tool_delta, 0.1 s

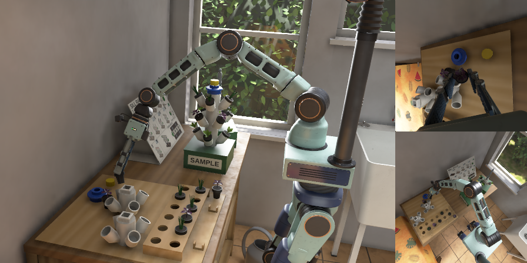R -252 669 1317, -34 87 -36, 1 39 92, 39. Base. Camera 790, 2 36 93, 100 -5 0

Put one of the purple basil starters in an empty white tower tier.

R500483504509496509497 B500500500
